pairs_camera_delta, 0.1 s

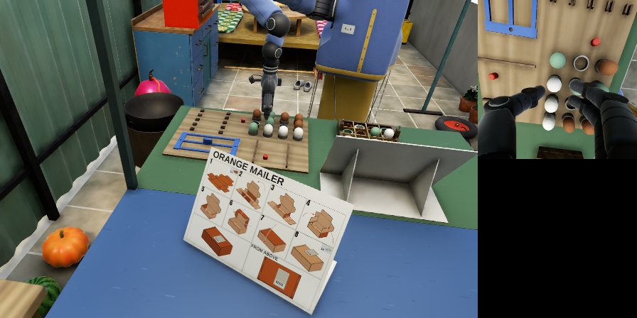R 123 -210 1421, -2 81 58, 9 -58 81, 43, tips 0 -33 176, 15 32 178, -15 32 178. Base. Camera 1604, 3 -81 -59

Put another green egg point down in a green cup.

position x=-40 y=+5 z=+7 rotation rx=+0.0 ry=-0.2 rz=+0.4 grip=+1 thumb thumb_x=+0 thumb_y=-1 thumb_z=+0 index index_x=+0 index_y=+1 index_z=+0 middle middle_x=+0 middle_y=+0 middle_z=+0
